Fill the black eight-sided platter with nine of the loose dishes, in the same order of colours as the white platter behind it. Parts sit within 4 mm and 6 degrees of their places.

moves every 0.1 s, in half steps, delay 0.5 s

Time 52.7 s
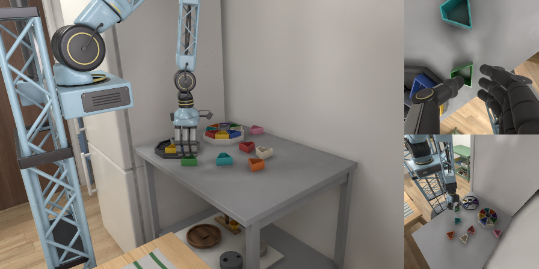C519 R480623556500600495486495401029t500472676i530525678m500525678r470525678e487438562

R497526500500502500500t500504500i500495500m500494500r500496500
R498542501
R500548500t500504500i500495500m500494499r500496500
R500538500t500504500i500495500m500494499r500496500
R500522500t500504500i500495500m500495500r500496500
R500508500t500504500i500495500m500496500r500496500
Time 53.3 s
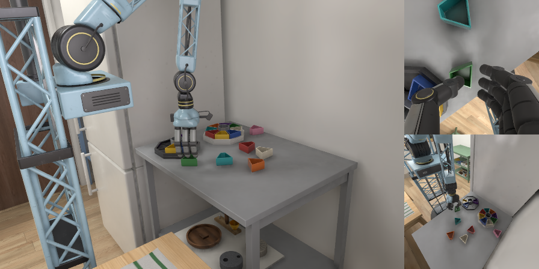C519 R479625556500600495486495401027t500473675i530524678m500524678r470524678e488439562

Rt500504500i500495500m500496500r500496500
R500500500t500504500i500495500m500495500r500496500
Rt500504500i500495500r500496500
Rt500504500i500495500m500495500r500496500
Rt500504500i500495500m500495500r500496500
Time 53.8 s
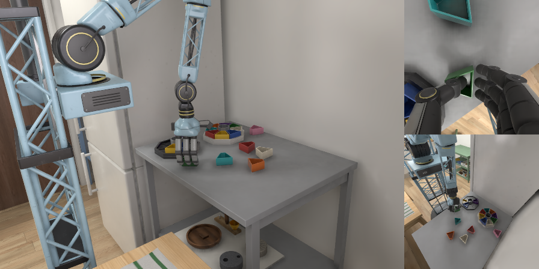C519 R479633556499600495485495401013t500479675i530517678m500515678r470519678e495449563

R500492500t500504500r500496500
R500480500t500499500m500499500r500496500
R500452503500496500500r500496500
R501428509500488500500t500503499i500498499m500497499r500499500
R502418523500472500500t500510496i500496498m500495498r500499499
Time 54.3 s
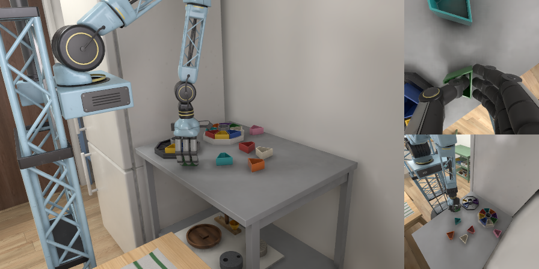C519 R479633556500600495485495401002t500484675i530510678m500510678r470513678e495450563

R500426539500456503500t500516494i500493497m500492497r500497498
R501452558498436501500t500515493m500492496r500495497
R503476571500422500500t500513494m500491496r500494497
R502494577500412500500
R504498578500408500500
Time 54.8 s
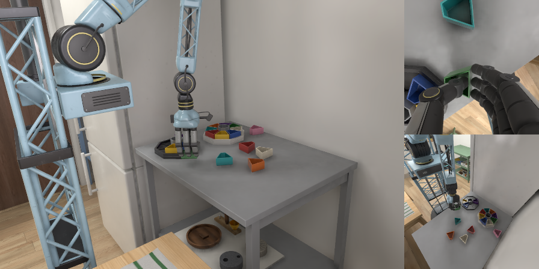C519 R480623557500600495490495401001t500483676i530507678m500508678r470509678e488440563

R504500578500408500500
R503500581502408499500
R503500581503408500500
R502500579501408502500
R505500580500408500500
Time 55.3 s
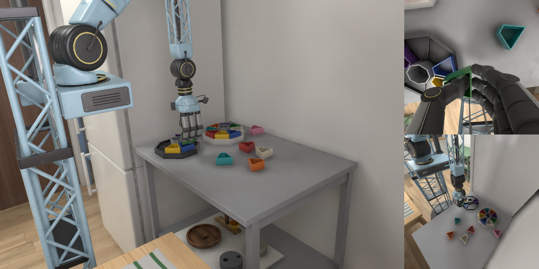C519 R480614573502600495551495414000t500487675i530506678m500508678r470510677e468429573

R504500578502408499500
R502502577503412500500e514510502
R503504571501416502500e525514497
R504508561501430502500e526518499
R502510548502446499500e522516499
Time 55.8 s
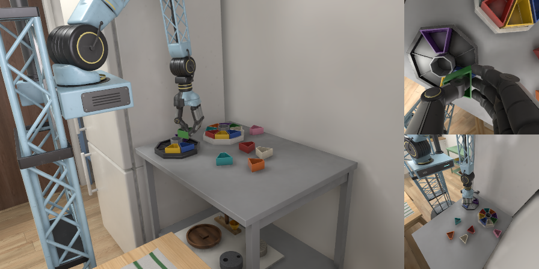C519 R480614594505600498598495479000t500487675i530506678m500508678r470510677e461431581

R501506529502468499500e514512500
R499504513501484502500e509506499
R501502504501494502500e504502499
Re502500499
hold
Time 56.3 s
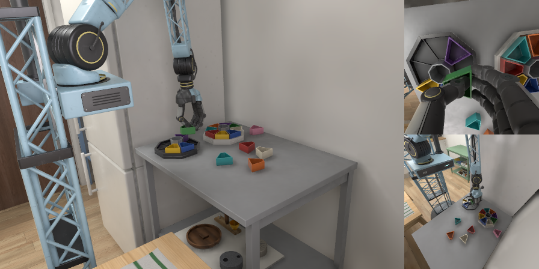C519 R481615612504600502588495548000t500487675i530506678m500508678r470510677e463434583

hold
hold
R500508500499504498500
R500518500500506497500
R500536500500506497500
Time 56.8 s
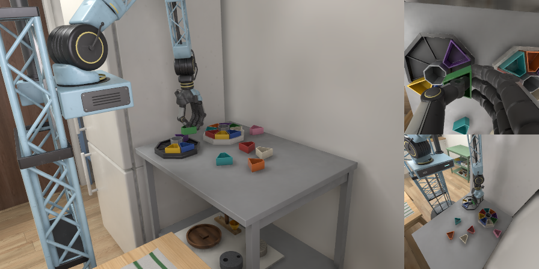C519 R481616615504600503581495558000t500487675i530506678m500508678r470510677e465436583

R500550500500504497500
R500554500499502498500
R500548500
R499530498
R500516497
hold
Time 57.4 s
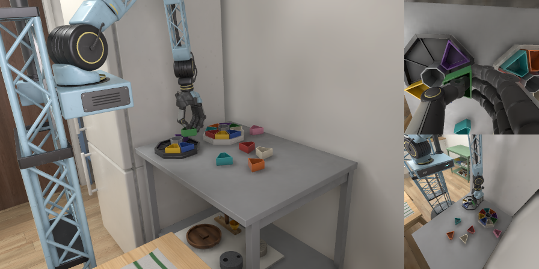C519 R481618615505600503583494556000t500487675i530506678m500508678r470510677e463438587

R500502500
hold
hold
hold
hold
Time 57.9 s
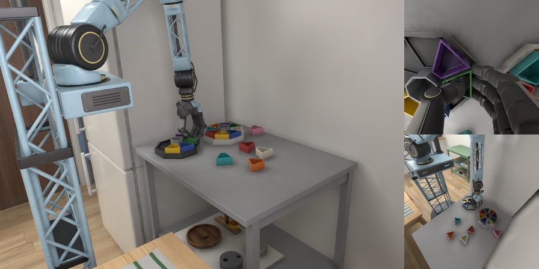C519 R481630615506600503583493555000t500487675i530506678m500508678r470510677e463447595

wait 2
Rt500507497i500496499m500494498r500496499
R500504500t500501500i500499500m500499500r500499500
Rt500499500i500501500m500501500r500501500
hold
R502502499i500502500m500502500r500501500
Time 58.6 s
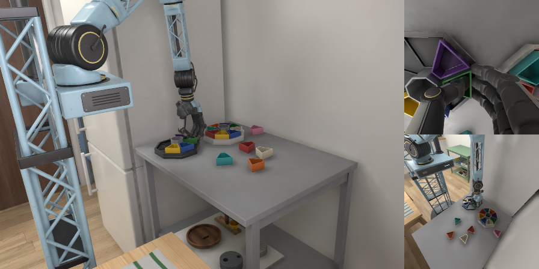C519 R481630615506600503583493555000t500487675i530506678m500507678r470510677e463447595

R502498499t500499499i500502500m500502500r500502499
R500490500t500496499i500506500m500505500r500504499
R500480500t500491500i500513500m500512500r500508500
R505458497500502500500t500488500i500515500m500514500r500511501
R515444490500508500500t500490501i500513501m500512500r500511501
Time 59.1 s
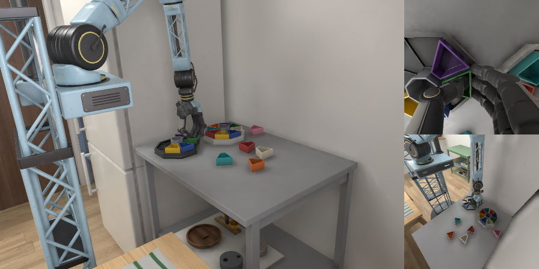C519 R481630615506600503583493555000t500484676i530506677m500508678r470511678e463447595

R536452477500520500500t500494501
R558472461498534501500t500498500
R589490445500548503500
R610498430501558502500
R620500423500564500500e578510433
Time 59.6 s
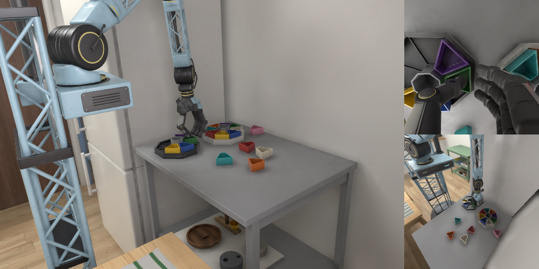C519 R482624614506600503584493554021t500476675i530519677m500520678r470520678e463444592

R622500424500566500500e572512432
R622500424500568500500e568514433
R624500423500568500500
R624500423500566500500
R622502424500566500500
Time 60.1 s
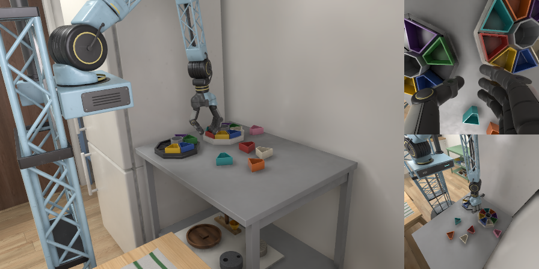C519 R499619604506600501597494525029t500472675i530524678m500525678r470525678e473438579

R621506425502566499500
R616510428502562499500
R599518435502554499500
R579520449499542498500
R549518468499526498500
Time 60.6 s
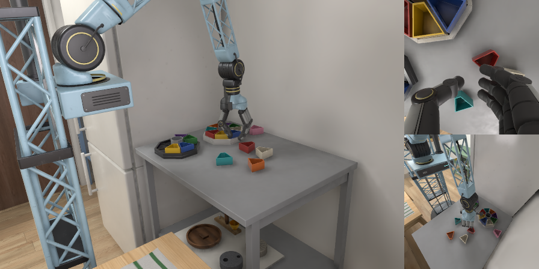C519 R530619584505600497594495466029t500473675i530524678m500525678r470525678e491442562

R525510487499514498500
R508504497
hold
hold
hold
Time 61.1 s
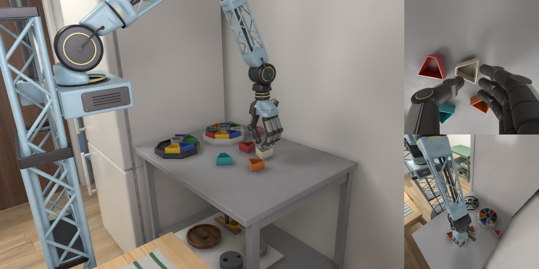C519 R557622567503600496566495425029t500473675i530524678m500525678r470525678e502451552

R499510498t500502500i500496500m500497500r500497500
R499522498t500504500i500495500m500496500r500496500
R499538498t500504501i500495500
R502546499t500504501i500495500m500496501r500496501
R499538498t500504500i500495500m500496500r500496500
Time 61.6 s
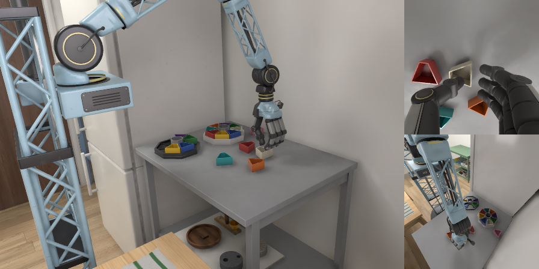C519 R560623565503600496561495421029t500473675i530524678m500525678r470525678e504453552

R499522498t500505500i500495500m500495500r500495500
R500506500t500505500i500495500m500494500r500494500
Rt500505500i500495500m500495500r500495500
Rt500505500i500495500m500495500r500495500
Rt500505500i500495500m500495500r500494500
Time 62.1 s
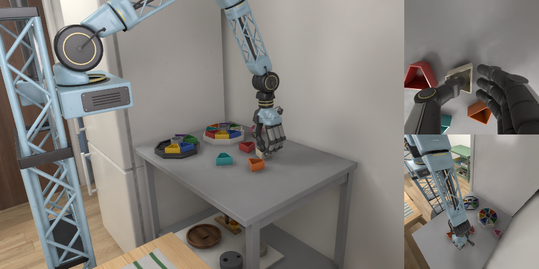C519 R560630565503600496561495421022t500476676i530519678m500521678r470521678e506459553

Rt500505500i500495500m500495500r500495500
R500498500t500505500i500496500m500495500r500494500
R500490500t500502500m500496500
R498474501t500505498i500497499m500498499r500497499
R492442503500498500500t500510495i500494497m500496497r500496497
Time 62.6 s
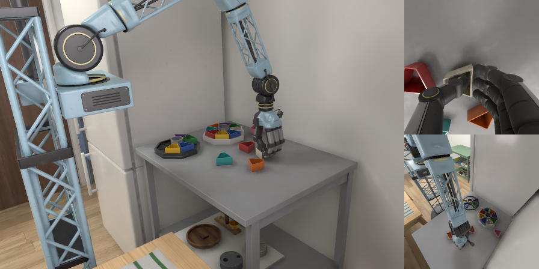C519 R560633565503600496561495421007t500483676i530512678m500513678r470513678e507461554

R480418509500494500500t500515492i500492496m500494496r500494496e465430485
R453416521500486500500t500514493m500494497e455422492
R424436531500478500500t500514494i500492497m500493498r500492497e449428507
R396464546500470500500e445444526
R376486553500466500500e444458539
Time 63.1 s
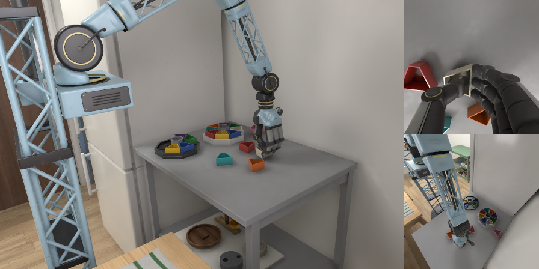C519 R560631565503600496561495421000t500485677i530509679m500509679r470509679e506459553

R367498557500462503500
R365500558500462503500
R366500560498462501500
R365500558500462500500
R367500557500462500500
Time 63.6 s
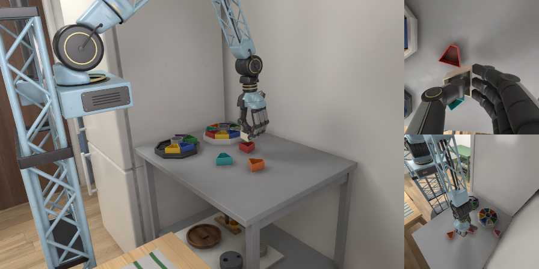C519 R543614573505600497574494433000t500487675i530508678m500508678r470509678e495442554

R373502553501462502500
R391506547500468503500
R413510539500476503500
R446508524500484500500
R472504512500492500500
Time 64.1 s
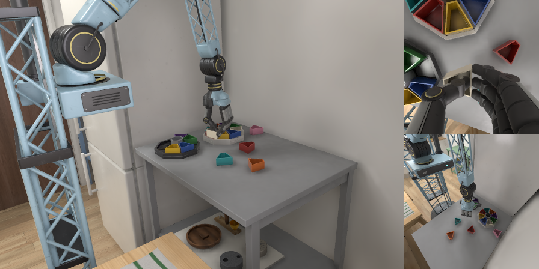C519 R509614587506600498592494461000t500487675i530508678m500508678r470509678e479435568

R490502502
hold
R500500500501500502500
hold
hold
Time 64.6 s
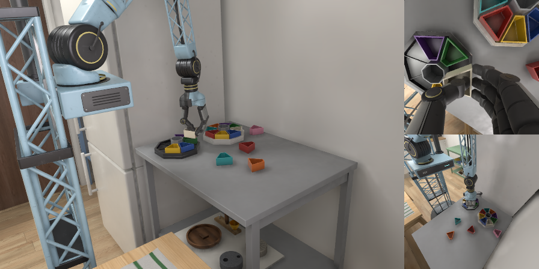C519 R486616597506600499598494483000t500487675i530508678m500508678r470509678e464433582

hold
R502508499
R502518499
R502538499
R500552500
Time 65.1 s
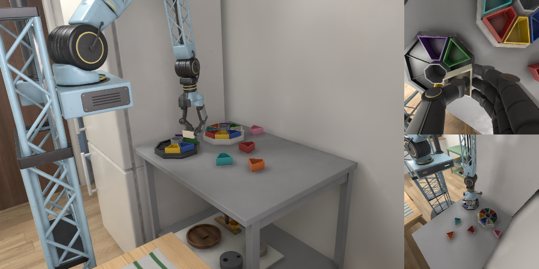C519 R485616597505600499598495483000t500487675i530508678m500508678r470509678e464434582

R500554500
R500546500
R500530500
R499516498
hold
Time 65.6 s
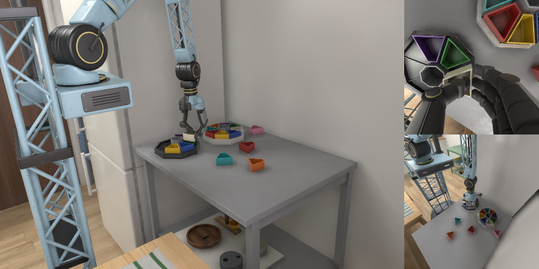C519 R486620597505600499598495483000t500487675i530508678m500508678r470509678e466437584

hold
R500502500499502498500t500507497i500496498m500497499r500496499
R500504500t500499500i500499500m500499500r500499500
R500502500500500500500i500501500m500501500r500501500
Ri500501500
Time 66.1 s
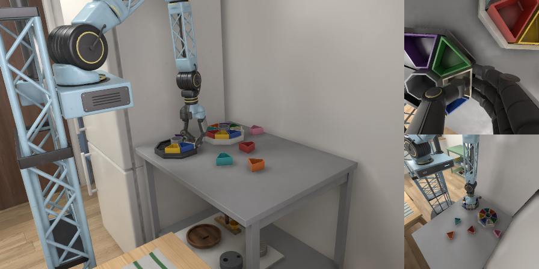C519 R486630597505600499598495483000t500487675i530507678m500508678r470509678e469446590

Rt500499500i500502500m500502500r500501500
R499498498i500502500m500502500r500502500
R500492500t500495500i500507500m500506500r500506500
R502482499t500491500i500512500m500510500r500510500
R502462496500504500500t500489500i500513500m500512500r500512500
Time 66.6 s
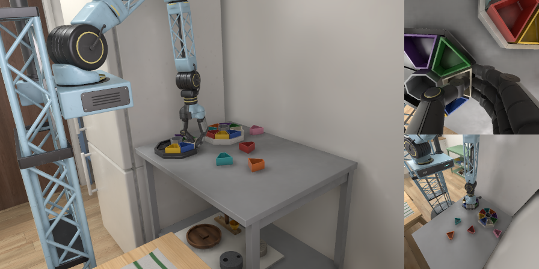C519 R486630597506600499598494483000t500485676i530508678m500509678r470509678e468446590

R505446489500508500500t500490500i500511500m500511500r500511500
R516452474500522500500t500495500r500507500
R529470455500540500500
R547488431498562501500
R561494413498578501500
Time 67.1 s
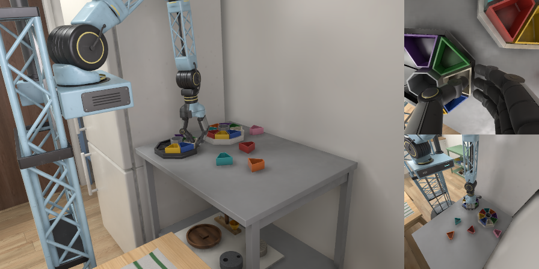C519 R486628597505600499598495483009t500481676i530514678m500514678r470514678e468444589

R566500400500590500500
R568502396500592500500
R567508397500592500500
R566512402500588500500
R555518418500574500500
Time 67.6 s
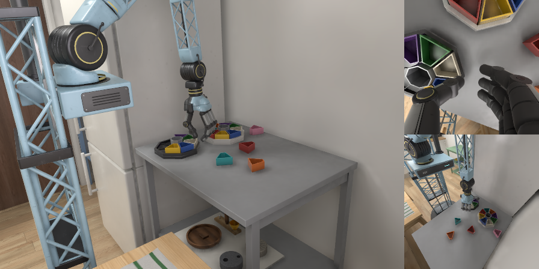C519 R493619586505600497587494451028t500473676i530524678m500525678r470525678e469436580

R541518437500556500500e545520456
R524516461499534498500e529516475
R513508481499516498500
R505504494
R502500499500502500500
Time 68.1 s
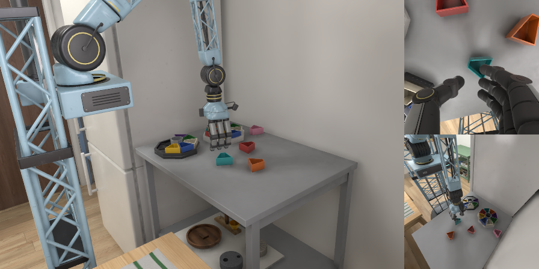C519 R510620561501600495526495404029t500473676i530525678m500525678r470525678e486437563

hold
hold
R497510500t500504500i500497500m500497500r500497500
R499524498t500505500i500496500m500496500r500495500
R499540498t500505500i500496500m500496500
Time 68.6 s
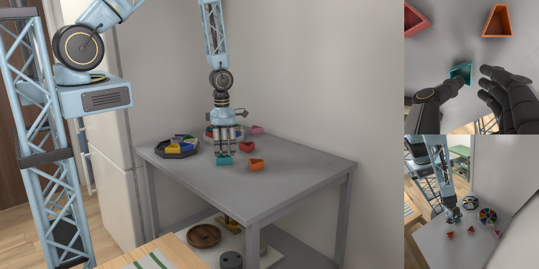C519 R515623554500600495504495400029t500473676i530525678m500525678r470525678e493440556

R500544500t500505500i500496500m500496500r500495500
R498536501t500505500i500496500m500496500r500495500
R501520502t500505500i500496500m500496500r500495500
R500508500t500505500i500496500m500496500r500495500
Rt500505500i500496500m500495500r500495500
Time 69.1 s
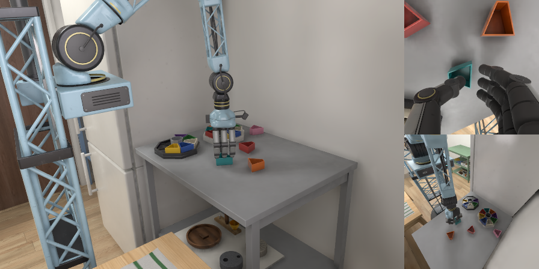C519 R515626553500600495504495400023t500476676i530522678m500522678r470522678e494442556

Rt500505500i500496500r500495500
Rt500505500i500495500m500495500r500495500
Rt500505500i500495500m500495500r500495500
Rt500505500i500495500m500495500r500495500
R500490500t500500499i500499500m500495500r500499500
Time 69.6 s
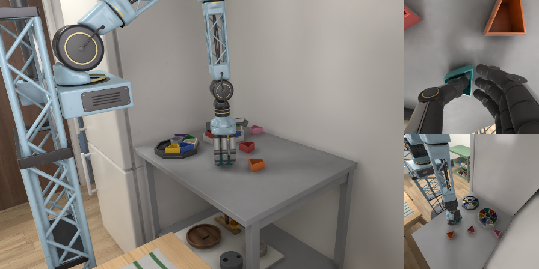C519 R515633554500600495504495400012t500482676i530517678m500517678r470516678e499449557

R500478500t500503498i500499499m500499499r500498499
R497450502500496500500t500509496i500496498m500497498r500496498
R493424505500490500500t500515493i500494497m500495497r500493497
R484416511500472500500t500516493i500493497m500494497
R471430518498452501500t500514494r500493497
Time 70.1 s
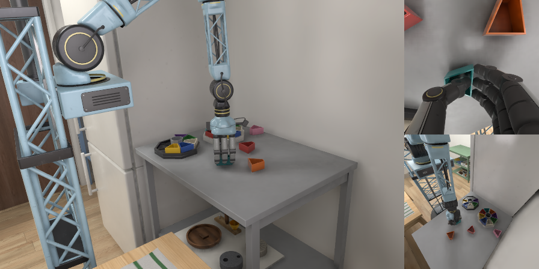C519 R515633554500600495504495400000t500487676i530512678m500511678r470510679e499449557

R461460528498430501500
R455482534500416500500r500492497
R446496535500408500500
R448500537500406500500
R444500539501404502500
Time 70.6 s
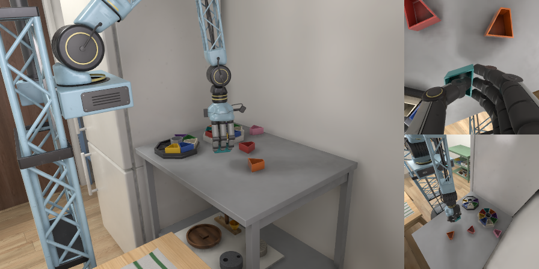C519 R513619555501600495512495401000t500489675i530511678m500510678r470509678e489437556

R446500538501404502500
R446498535500404500500
R446500538500404500500
R446500538501406502500
R448500537501406502500
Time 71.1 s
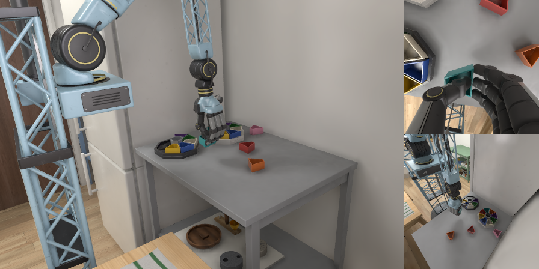C519 R502614563504600496575494434000t500489675i530511678m500510677r470509678e480431561

R448500534501404502500
R446500538500404500500e452500546
R446500538500406500500
R446498538501406502500
R448498537501404502500
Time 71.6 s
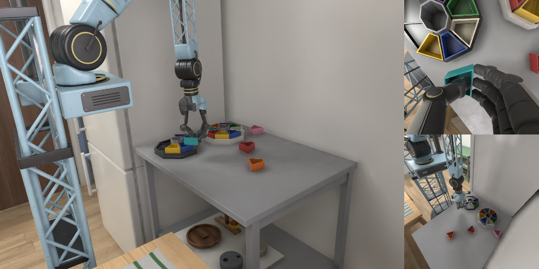C519 R486614573505600501598495521000t500489675i530511678m500510677r470509678e472430569

R449500538501404502500
R447500540500404500500
R446500538500404500500e444502539
R448500537500404500500e445502536
R448500537500404500500e454502528
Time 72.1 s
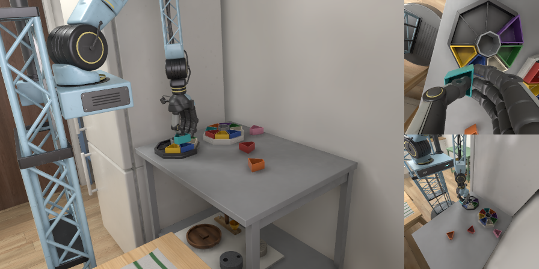C519 R472614583502600505549495587000t500489675i530511678m500510677r470509678e461429580

R449500538501406502500
R448500537501408502500
R453502533500416500500
R457502530500424500500
R464504528500432500500e482506513
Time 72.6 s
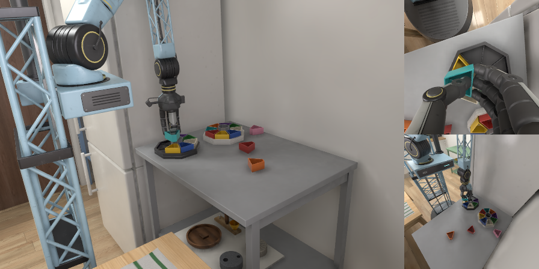C519 R459614593498600505466495594000t500489675i530511678m500510677r470509678e448430588

R470508523501440502500e469508522
R474508518501454502500e466510524
R482506513500472500500e480506514
R493502505500486500500e493504507
Re500502503
